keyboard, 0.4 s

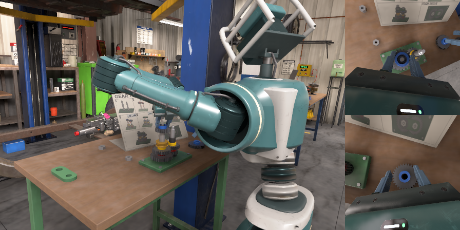R 144 372 1228, -55 81 19, 31 -1 95, 58. L -31 265 989, -19 81 55, 94 0 33, 37. Base. Camera 1305, 1 22 98, 100 -4 0

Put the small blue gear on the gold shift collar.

L> f36 x11
